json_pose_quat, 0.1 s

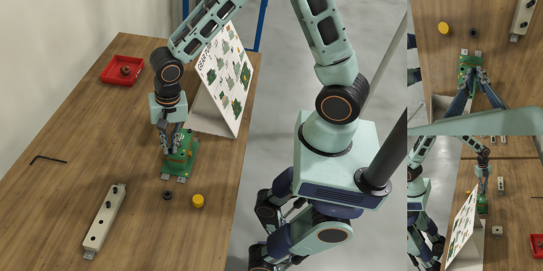R 460 92 103, 1 1 -100, 92 38 1, 10. Base. Camera 254 703 822, 12 -68 -72, -98 -21 3
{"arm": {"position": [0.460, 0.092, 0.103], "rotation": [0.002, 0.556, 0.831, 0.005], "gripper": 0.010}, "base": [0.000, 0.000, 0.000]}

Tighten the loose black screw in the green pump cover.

{"arm": {"rotation": [0.003, 0.728, 0.685, 0.004], "gripper": 0.000}}
